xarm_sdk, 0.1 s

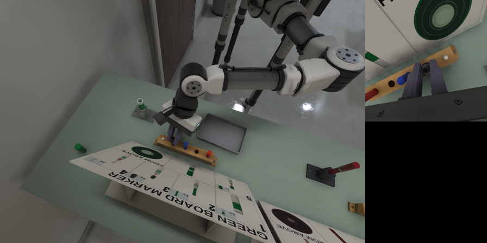R 797 -35 82, 40 -3 -91, -7 -100 0, 14. Camera 974 95 644, -39 -22 -89, -52 86 2
arm.set_servo_cartesian([797.1, -35.2, 81.7, 179.8, -23.8, -3.9])
arm.set_gripper_position(108)

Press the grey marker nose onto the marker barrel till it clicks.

arm.set_servo_cartesian([787.8, -54.1, 104.6, 179.8, -23.8, -4.4])
arm.set_gripper_position(3)
